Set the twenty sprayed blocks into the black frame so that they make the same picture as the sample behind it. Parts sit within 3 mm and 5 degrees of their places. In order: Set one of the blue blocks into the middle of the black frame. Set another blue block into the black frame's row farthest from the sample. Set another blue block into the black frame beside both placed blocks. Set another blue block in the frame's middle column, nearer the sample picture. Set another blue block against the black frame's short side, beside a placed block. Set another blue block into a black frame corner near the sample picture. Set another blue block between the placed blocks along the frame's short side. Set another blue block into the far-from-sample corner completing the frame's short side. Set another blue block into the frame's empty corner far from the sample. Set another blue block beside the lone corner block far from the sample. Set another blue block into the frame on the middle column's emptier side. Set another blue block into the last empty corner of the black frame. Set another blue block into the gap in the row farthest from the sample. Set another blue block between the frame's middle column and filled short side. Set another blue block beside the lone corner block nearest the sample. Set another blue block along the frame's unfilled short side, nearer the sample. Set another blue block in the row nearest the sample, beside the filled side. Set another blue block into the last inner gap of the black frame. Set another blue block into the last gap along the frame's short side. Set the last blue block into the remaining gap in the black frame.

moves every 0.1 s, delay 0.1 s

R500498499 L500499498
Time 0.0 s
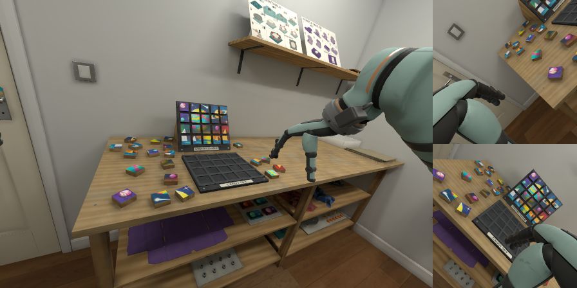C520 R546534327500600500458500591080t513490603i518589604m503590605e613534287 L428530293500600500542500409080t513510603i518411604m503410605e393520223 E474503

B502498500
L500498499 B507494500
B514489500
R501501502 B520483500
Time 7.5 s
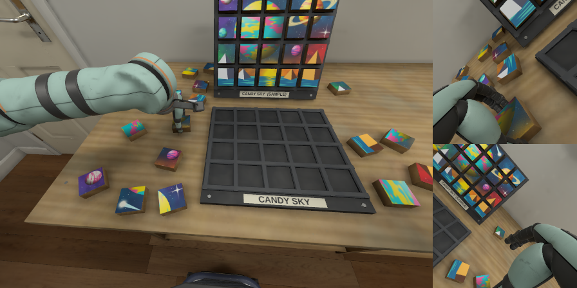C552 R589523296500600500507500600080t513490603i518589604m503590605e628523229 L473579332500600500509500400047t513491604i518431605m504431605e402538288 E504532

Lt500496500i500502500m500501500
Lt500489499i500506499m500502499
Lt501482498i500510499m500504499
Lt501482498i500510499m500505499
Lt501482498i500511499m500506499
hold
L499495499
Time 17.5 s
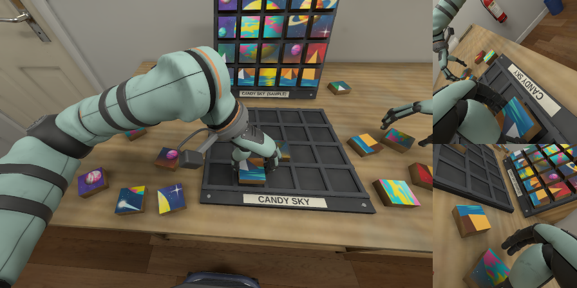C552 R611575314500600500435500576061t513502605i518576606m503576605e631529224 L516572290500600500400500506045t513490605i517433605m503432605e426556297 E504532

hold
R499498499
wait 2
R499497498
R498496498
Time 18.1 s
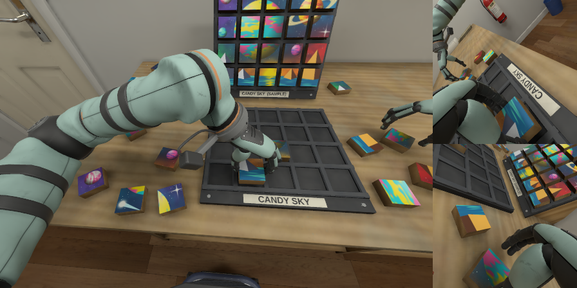C552 R611574314500600500435500576061t513502605i518576606m503576605e631529224 L516572290500600500400500506045t513490605i517433605m503432605e426556297 E504532

hold
hold
R502499498500501500500 L500501500
R504501498500502500500t500502500i500498500m500497500 L500504500500501500500
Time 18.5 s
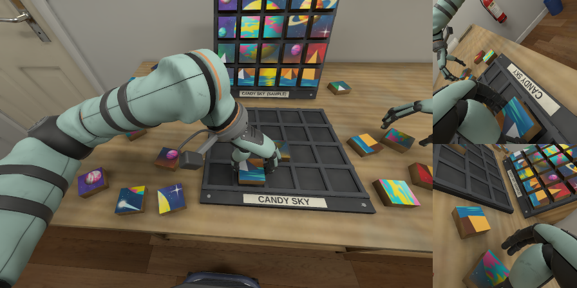C552 R612574313500600500435500576061t513502605i518576606m503576605e631529224 L517573290500600500400500506045t513490605i517433605m503432605e426557297 E504532

R503506498t500505500i500496500m500495500 L500506500
R501510499m500495500 L500506500t500487499i500509499m500504500
R499509499t500504500i500496500m500495500 L499504499t500496500i500503500m500501500
R499506499t500504500i500496500m500495500 L499501499t500501500i500499500m500499500
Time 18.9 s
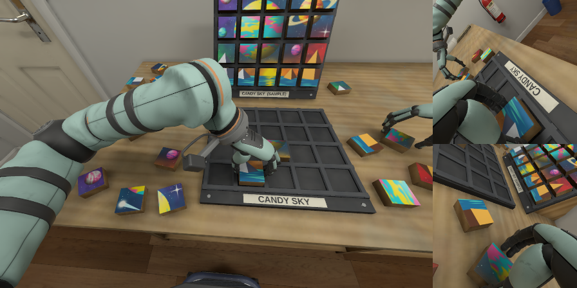C552 R613578313500600500436500577053t513506605i518573606m504571605e631529224 L517576290500600500400500507045t512491605i517433605m503432605e426559297 E504532

R499503498t500504500i500496500m500495500 L499500499t500501500
Rt500504500i500496500m500495500 L499499499t500501500i500498500m500498500e502506499
Rt500499500i500496500m500500499 L499498499t500501500
R499499499t500501500i500500499m500499500 L499497499
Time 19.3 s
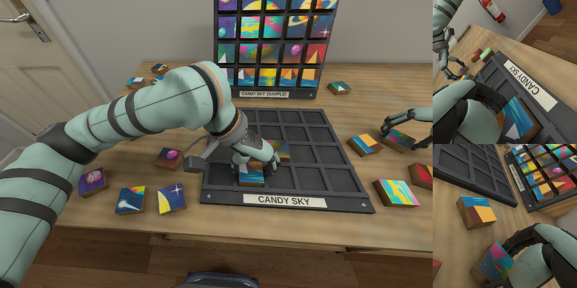C552 R613579313500600500436500577047t513508605i518568606m504568605e631529224 L517576290500600500400500507050t512493605i517430606m503430605e427560297 E504532

Rt500508500i500497500m500497500 L499493499i500499500
Rt501515498i500493499m500495499 L499490499
Rt501518498i500490499m500494499 L499486499
L499482499t501499500
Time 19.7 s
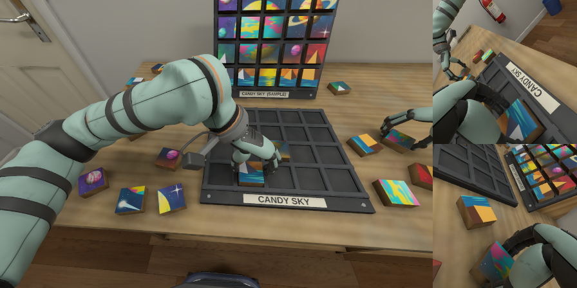C552 R613580313500600500436500577045t513510604i518567605m503567605e631529224 L517573290500600500400500507051t512493605i518430606m503430605e427557297 E504532

R499495499t500517498i500489499m500492499 L497482500m500499500
R499489499 L494484502500498500500t500503500i500496500m500496500
R496481498500501500500 L486487505500496500500t500505500i500494500m500494500
R491475498500502500500 L478490508500494500500
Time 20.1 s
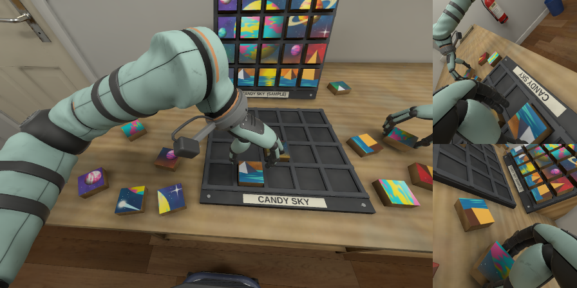C552 R612576313500600500436500577045t513509605i518567605m503567606e630528224 L514566292500600500400500504056t513495605i518426606m503426605e424552297 E504532

R480474497500504499500 L470494513500492500500
R469476496500507500500 L463497516500490500500
R457482495500510500500 L459499518500488500500e463504485
R447488495500512500500 L457499518500487500500e463504482
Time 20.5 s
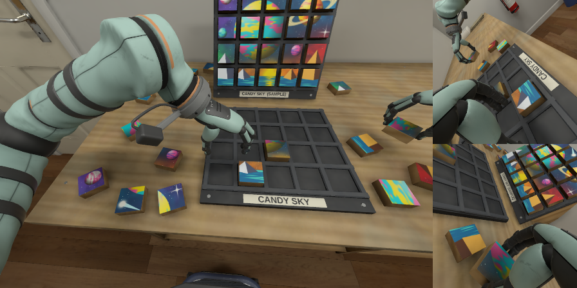C552 R599566312500600500445500583045t513509605i518567605m503567606e630526223 L499565299501600500401501489061t513497605i518424606m503424605e409551292 E504532

R443493495500513500500 L456499519500487500500
R443496495500513501500 L457499520500488501500
R443498495500513501500 L457499520500488501500
R444499495500513501500 L457499519500487500500
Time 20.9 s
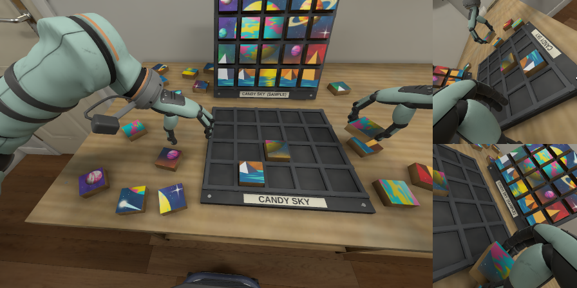C552 R578565311501600500460501592045t513509605i518567605m503567606e630529229 L482565307500600500404500472061t513497605i518424606m503424605e397551285 E504532

R442499494500513501500 L457499519500487500500
R441498494500514501500t502518497 L457498519500488501500
R439498494500514501500 L457498519500487501500e481498479
R438499494500514501500 L457499519501487501500
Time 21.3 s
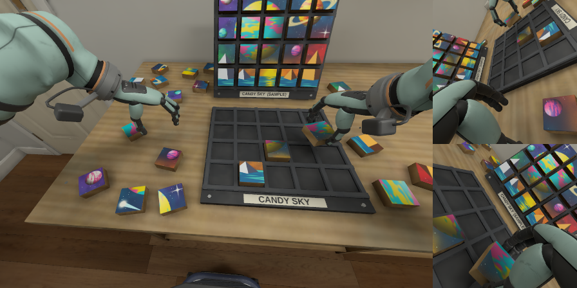C552 R552565309500600500479500598045t513509605i518567605m503567606e624536250 L463565316501600500411500454061t513497605i518424606m503424605e384549274 E504532

R440500494500514501500 L459501518501488500500
R444501494500513501500 L462503516500489500500
R453504495500511501500 L469507513500491501500
R465508496500509501500 L477511510501493501500
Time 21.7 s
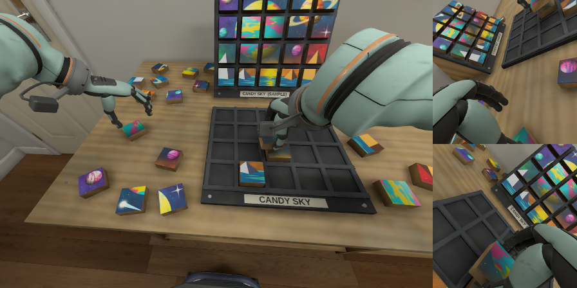C552 R524567306500600500501500600045t514509604i518567605m503567606e599528277 L445567324501600500421500438061t513497605i518424606m503424605e377547262 E504532

R479510497500506501500 L486513506501495501500
R490510498 L494513503
R497508498 L499510500500499500500
R500506498 L500506499
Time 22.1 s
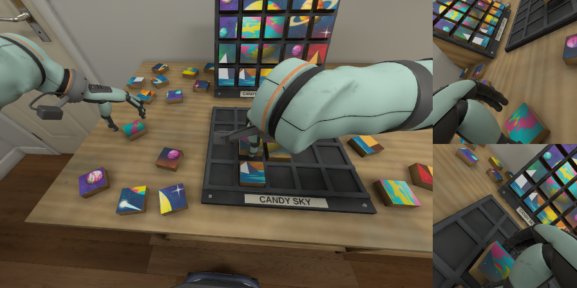C552 R518571306500600500506500600045t514509604i518567605m503567606e592528281 L440573327500600500424500435061t513497605i518424606m503424605e375549260 E504532

L500502499
Rt500518497
hold
R501498499500501500500
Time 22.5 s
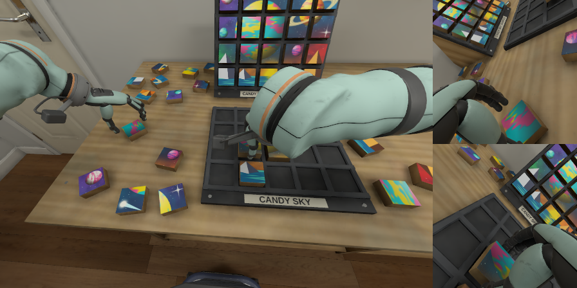C552 R518573306500600500506500600045t513509604i518567605m503567606e592529281 L440574327500600500425500434061t513497605i518424606m503424605e375550259 E504532

hold
L501498498
R501499499
hold
L502499499
hold
